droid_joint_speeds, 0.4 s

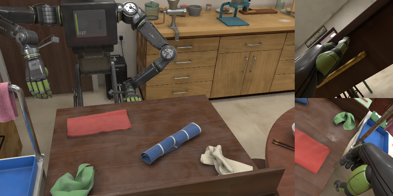R joints 113 49 -115 101 79 -49 56, 558 -190 932, -2 17 -99, 100 9 -1, 36, tips 15 21 124, 21 72 125, 4 72 125, -13 73 121, -27 75 109. L joints 47 39 -116 101 -56 -91 125, 453 160 694, 82 0 -58, -58 2 -81, 0, tips 64 -96 80, 23 -81 105, 5 -84 111, -13 -79 106, -33 -86 110. Torso joints 333. Base. Camera 1528 7 1496, -82 18 -54, 20 98 1

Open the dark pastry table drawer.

[0.00, 0.00, 0.00, 0.00, 0.00, 0.00, 0.00, 0.62, 0.000, 0.000, 0.000, 0.000, 0.000, 0.000, 0.000, 0.000, 0.000, 0.000, 0.000, 0.000, 0.000, 0.000, 0.000, -0.04, -0.03, 0.00, -0.09, -0.02, 0.01, 0.05, 1.00, 0.000, 0.000, 0.000, 0.000, 0.000, 0.000, 0.000, 0.000, 0.000, 0.000, 0.000, 0.000, 0.000, 0.000, 0.000, 0.000, 0.000, 0.000, 0.000]
